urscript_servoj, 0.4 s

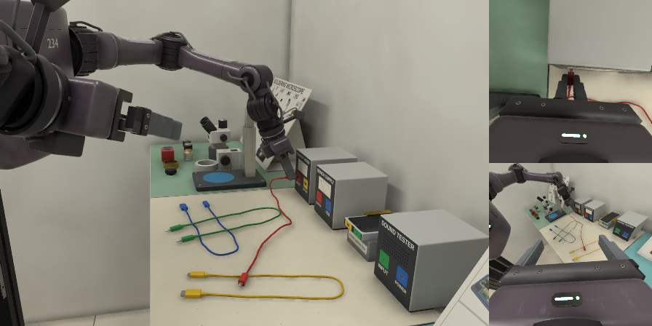R joints -30 73 54 118 -66 53 -120, 394 -257 338, 20 92 -34, 97 -24 -7, 110. L joints 87 66 -99 91 -60 -18 -48, 571 403 61, 38 13 -92, 33 -94 0, 11. Torso joints 676. Base. Camera 590 -699 433, -13 95 -30, 99 13 0
servoj([-0.5150, 1.2732, 0.9409, 2.0607, -1.1533, 0.9302, -2.0984]) # right
rq_move(0) # right
servoj([1.5161, 1.1481, -1.7348, 1.5904, -1.0484, -0.3085, -0.8413]) # left
rq_move(230) # left
set_torso([0.676])
set_base([0.000, 0.000, 0.0000])

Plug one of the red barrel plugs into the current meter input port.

servoj([-0.5150, 1.2829, 0.9307, 2.0549, -1.1416, 0.9299, -2.0949]) # right
servoj([1.5117, 1.1151, -1.7320, 1.5243, -1.0330, -0.2952, -0.8682]) # left
rq_move(255) # left
set_base([0.000, 0.000, 0.0003])
